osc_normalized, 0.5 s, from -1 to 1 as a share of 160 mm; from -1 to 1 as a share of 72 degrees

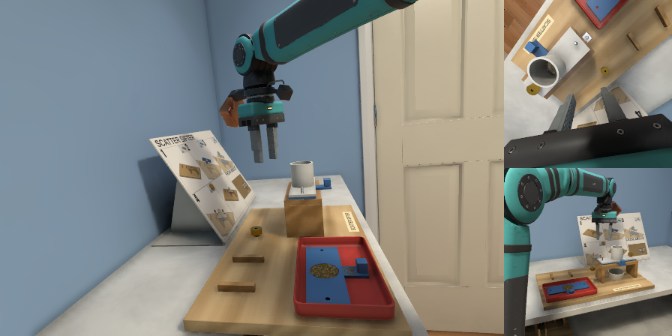R 732 98 198, 0 0 -100, -38 92 0, 44. Camera 162 400 279, 90 -41 -16, -43 -90 -10

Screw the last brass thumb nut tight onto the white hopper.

[-0.061, 0.196, -0.080, 0.003, 0.001, 0.287, 0.20]
